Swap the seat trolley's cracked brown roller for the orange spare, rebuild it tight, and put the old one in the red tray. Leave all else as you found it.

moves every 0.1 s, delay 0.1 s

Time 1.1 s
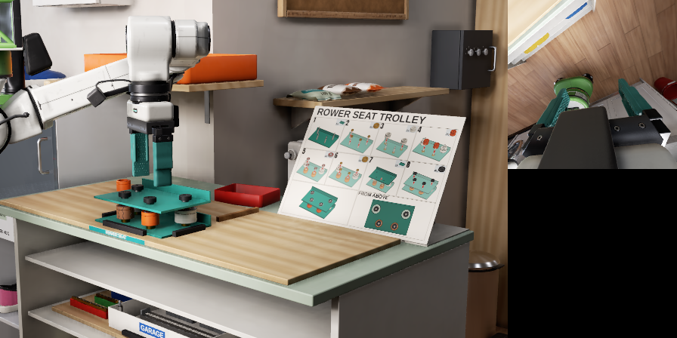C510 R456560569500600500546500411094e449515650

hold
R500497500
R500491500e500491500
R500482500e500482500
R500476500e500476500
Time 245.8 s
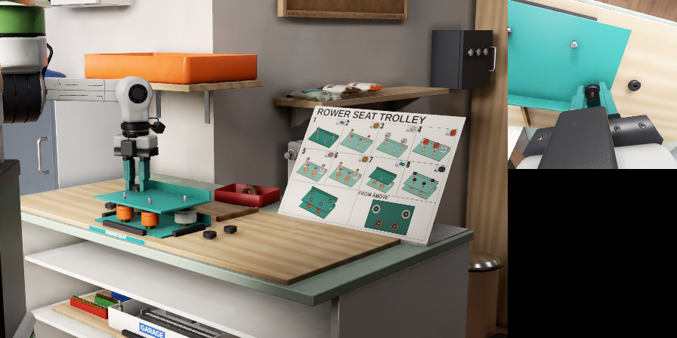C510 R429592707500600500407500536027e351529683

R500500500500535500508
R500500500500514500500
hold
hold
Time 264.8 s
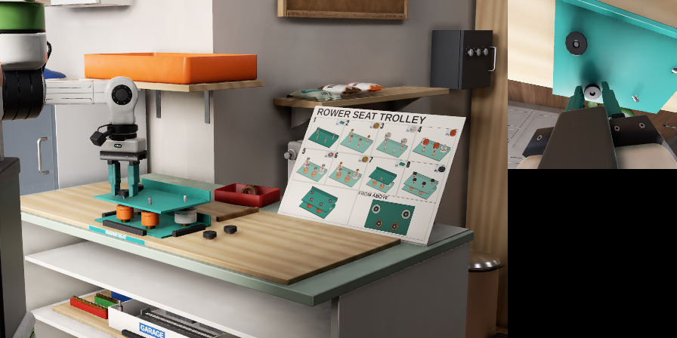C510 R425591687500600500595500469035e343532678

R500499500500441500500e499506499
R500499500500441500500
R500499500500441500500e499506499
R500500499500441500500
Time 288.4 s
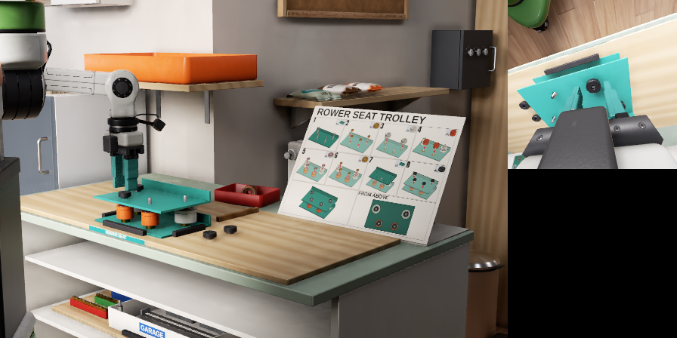C510 R425588687500600500435500576042e344521679

R531493480500456500500
R535496476500453500500
R538498475500451500500
R538499475500451500500e543497514
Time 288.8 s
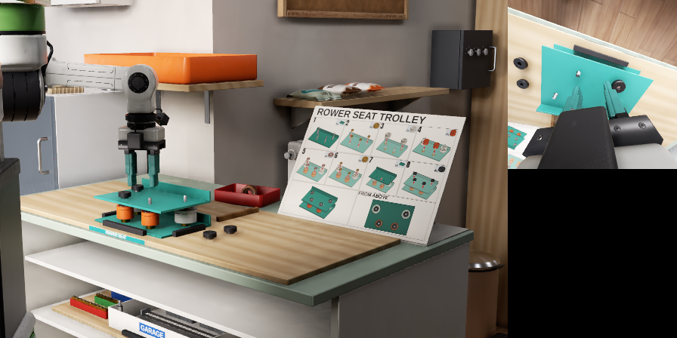C510 R439584678500600500402500517042e355519684

R538499475500450500500
R538500475500449500500
R539500475500448500500
R539500474500448500500e548499506
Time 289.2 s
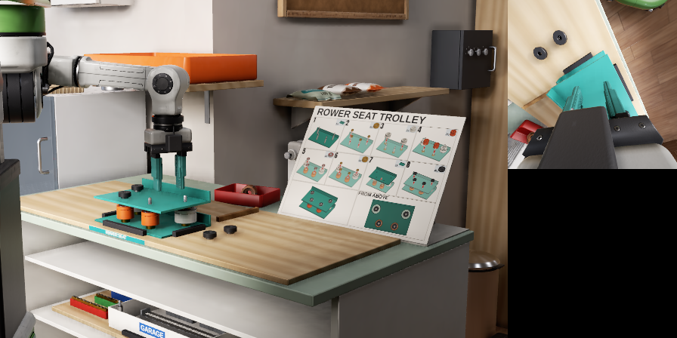C510 R453584669500600500410500456042e373519689

R539501474500448500503e549498503
R538506475500448499500e548502500
R535512477500447499500e544508498
R524522484500451500500e531514498
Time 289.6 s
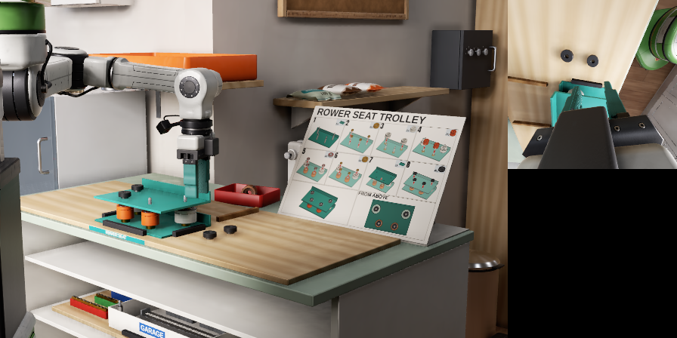C510 R471586657500600500473500404045e393519691

R513532491500458500500
R504532497500471500500
R502523499500483499500
R500513500500493499500
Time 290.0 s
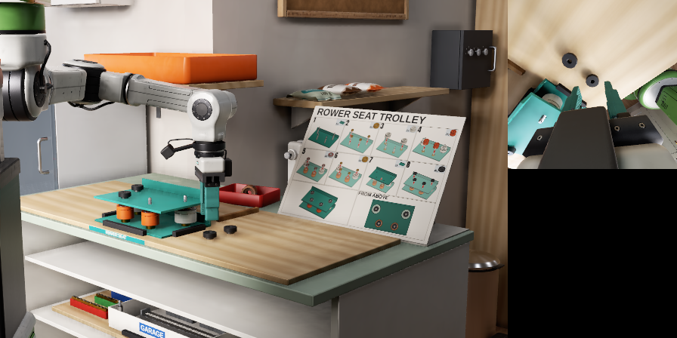C510 R476597654499600500523500403045e403526690

hold
R499500500500500500500
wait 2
R500504500
R500508500
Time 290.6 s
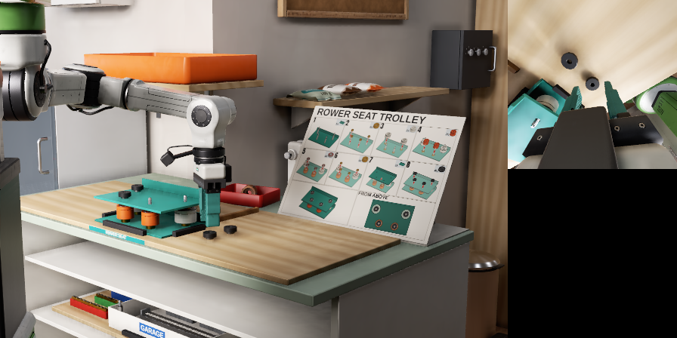C510 R476600654500600500529500404045e402529690

R500514500e502506499
R500516500e502506499
R500514499
R500509500
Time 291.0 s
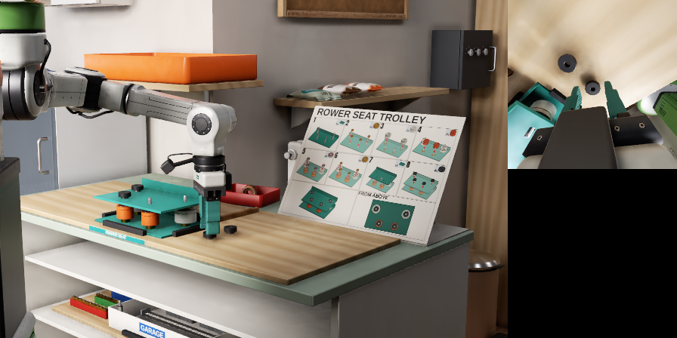C510 R476604654500600500529500404045e403531690

hold
hold
R500500499500500500470
hold
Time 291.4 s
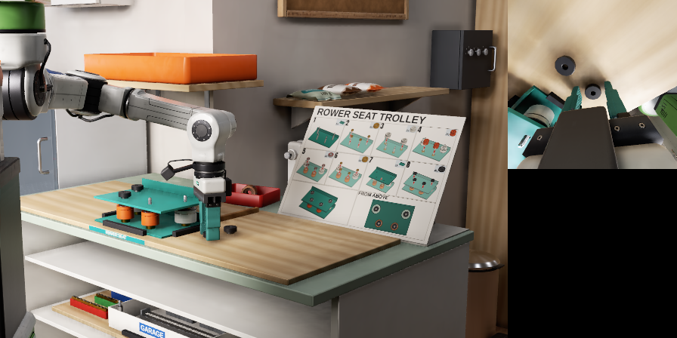C510 R476607654500600500529500404045e403532689

hold
hold
hold
hold
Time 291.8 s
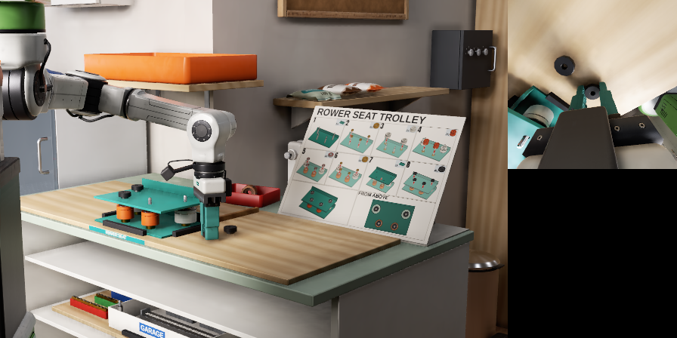C510 R476608654500600500529500404027e403533689

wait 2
R500493500500497500500
R500484500500492500500
R500472500500478500500
R500464500500463500500e499481501
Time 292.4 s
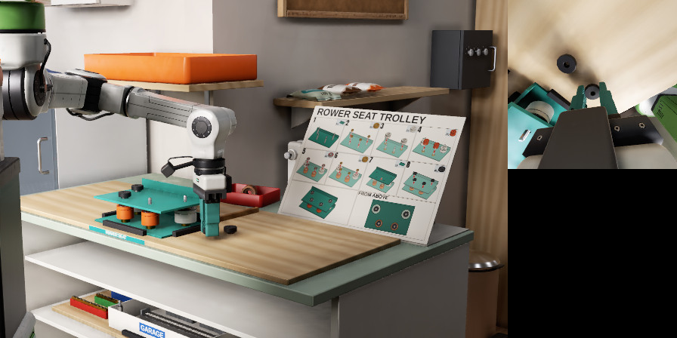C510 R476606654500600500532500405027e403531690

R498460501500451500500e497479501
R494463503500445500500e493480502
R484472508500442500500e480485502
R474482514500441500500e469489502
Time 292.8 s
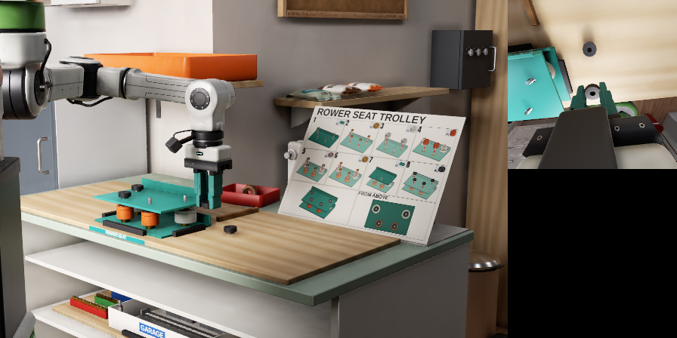C510 R475589654500600500584500445027e401523690

R464491519500441500500e455494502
R459496521499442500500e450498499
R457498522499442500500e447496496
R457500523500443500500
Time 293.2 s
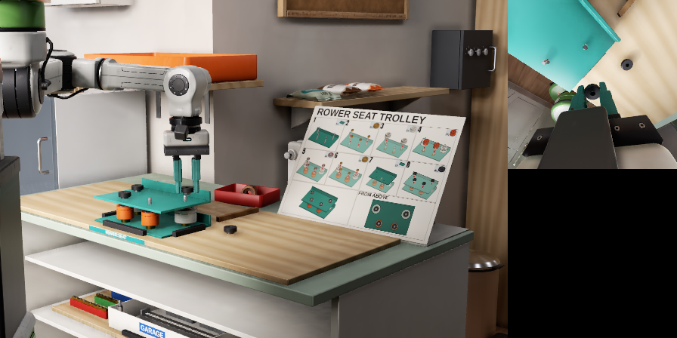C510 R463584660500600500599500516027e384520691

R460501521500446501500
R465504518500453501500
R477507512500468500500
R488507506500484500500e486500496
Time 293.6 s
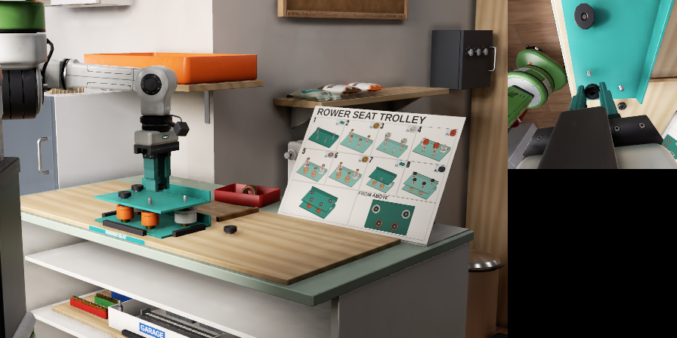C510 R445585670500600500551500586027e364521688

R496505502500494500500e496500500
Re500499501
hold
hold
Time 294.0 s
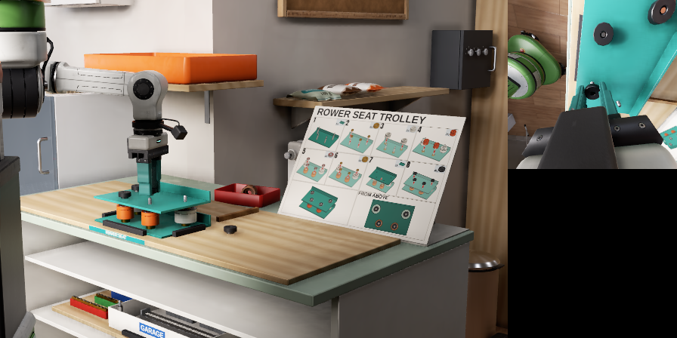C510 R441587672500600500538500593027e360521686

hold
hold
R500501500
R500504500
R500508500500501500500
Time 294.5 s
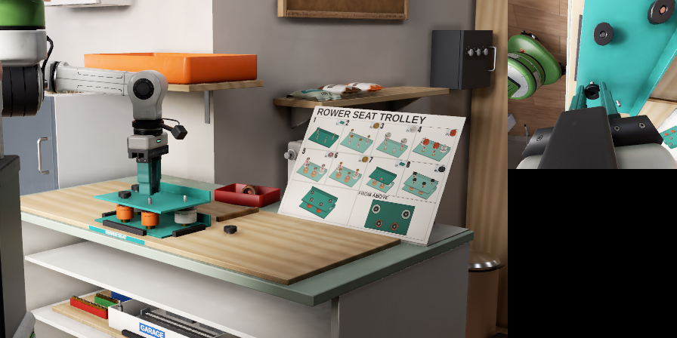C510 R442587672500600500538500593027e360521686

R500509500500503500500
R500508500500512500500
R500505500500521500500
R500502500500523500500
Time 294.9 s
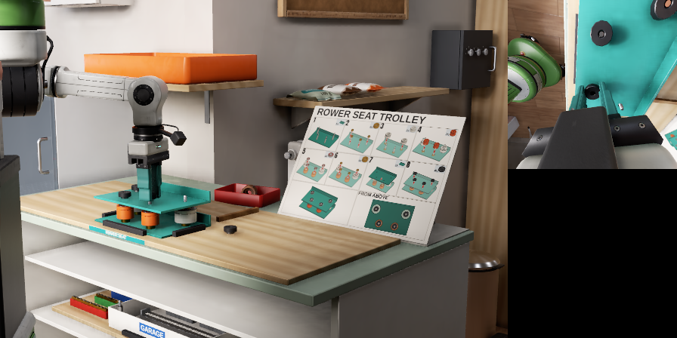C510 R441591672500600500545500589027e361523686

R500501500500524500500e502497500
R500501500500536500500
R501501500500552500500e502495501
R501501500500560500500
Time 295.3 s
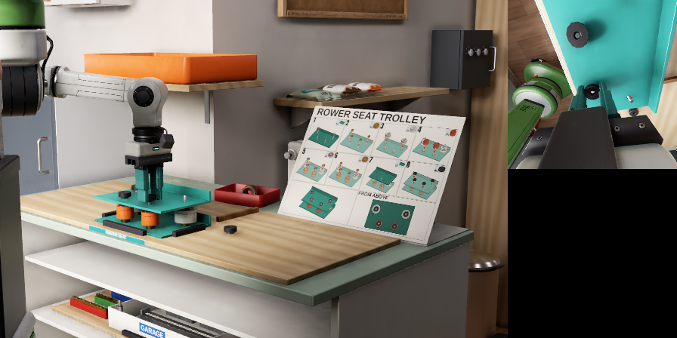C510 R441591672500600500576500565027e361523687

R501501500500562500500e502497501
R500501500500562500500
R500501500500562500500e500496500
R500501500500562500500
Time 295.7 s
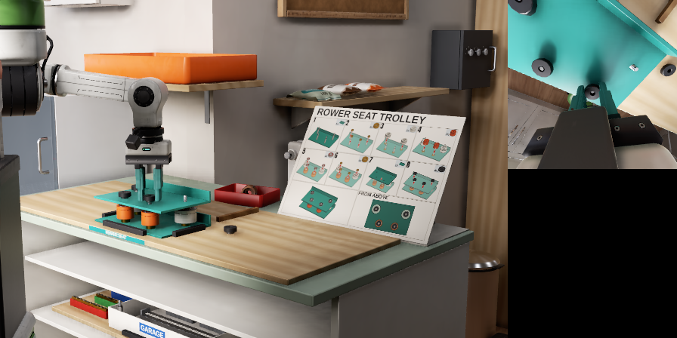C510 R441591672500600500600500494027e361521687

R501501500500562500500e502496501
R501501500500562500500
R501501500500562500500e500495500
R500501500500562500500
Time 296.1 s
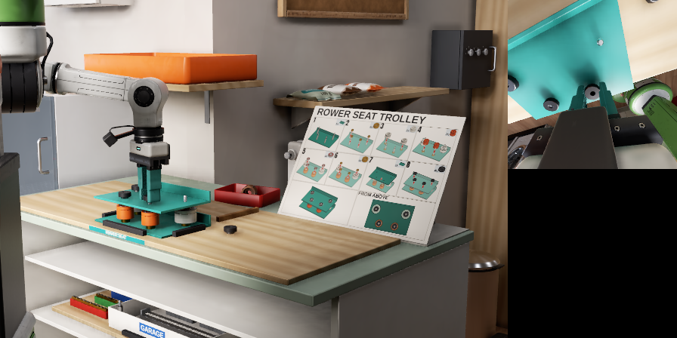C510 R441591672500600500549500413027e361520687

R500501500500562500500e501497500
R501501500500562500500
R501501500500562500500e502496500
R501501500500562500500
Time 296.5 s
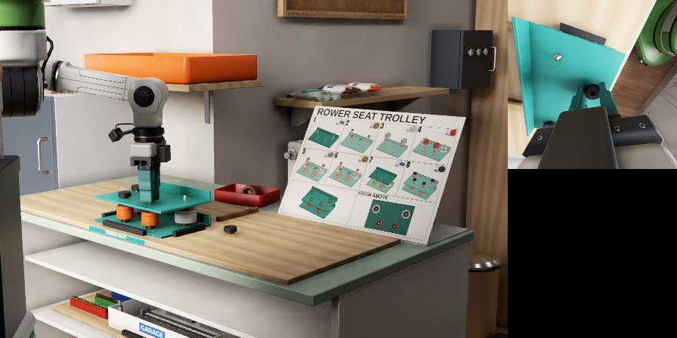C510 R441591672500600500463500407027e362519687

R500501500500562500500e500498501
R500501500500562500500
R501501500500562500500e501499500
R501501500500562500500e501498500
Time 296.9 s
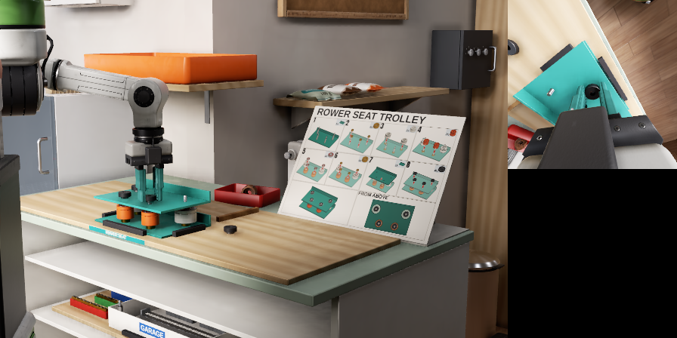C510 R441591672500600500408500460027e362517687

R501501500500562500500
R500501500500562500500e500498500
R500501500500562500500
R500501500500562500500e500497500
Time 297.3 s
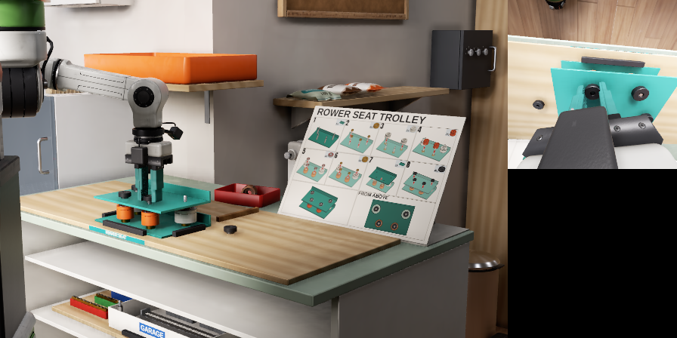C510 R441591672500600500417500556027e362517687

R501501500500558500500
R501501500500537500500
R501501500500515500500
hold
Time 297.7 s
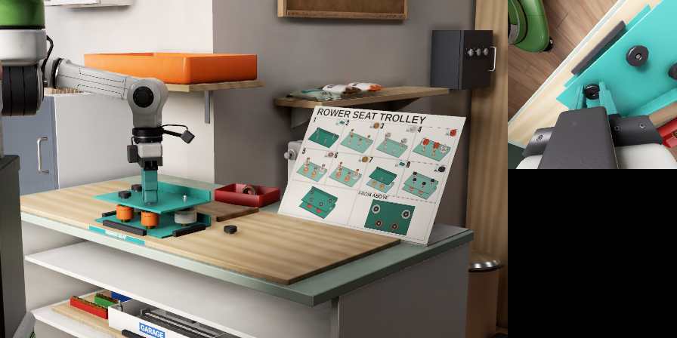C510 R441591672500600500478500597027e362516687

hold
R500501500500499500510
R500501500500499500508
hold
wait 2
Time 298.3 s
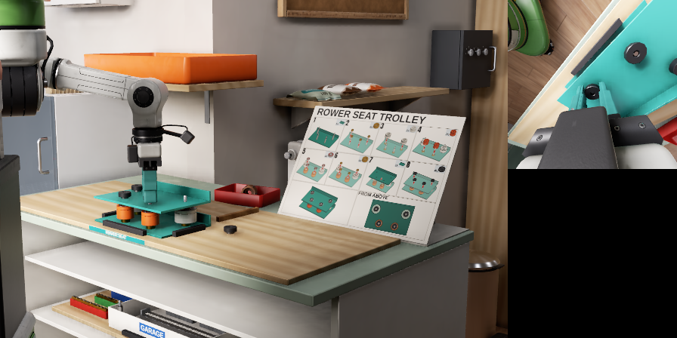C510 R441592672500600500480500598030e362516687

hold
R500499500500496500500
R500499500500477500500e500498500
R500499500500455500500
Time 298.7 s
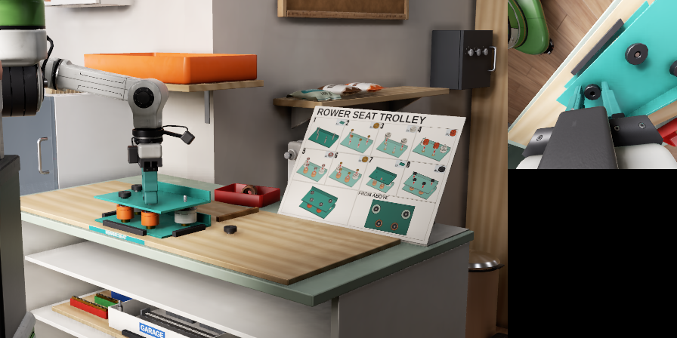C510 R442592672500600500475500597035e362517687

R500500500500444500500e501501500
R500500500500442500500
R500500500500441500500e501501500
R500499499500441500500
